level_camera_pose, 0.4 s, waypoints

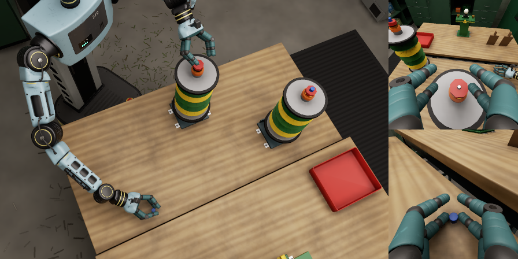R -35 1561 253, 88 44 -19, -21 0 -98, 11, tips 19 -13 131, 19 14 131, -19 16 131, -19 -15 131. L 120 1123 709, 47 54 -70, -83 0 -55, 52, tips 19 34 131, 19 -34 131, -19 -35 131, -19 35 131. Base. Camera 1589, 8 93 36, 100 -8 0
R491890313588544481479500402011t500500500i500500500m500500500r500500500 L530781427547554430417500445052t500500500i500500500m500500500r500500500 B500500500

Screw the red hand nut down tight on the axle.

R491888313588544481479500402000t500508500i500492500m500501500r500500501 L528777427533567434411500455053i500500499m500499500r500501500
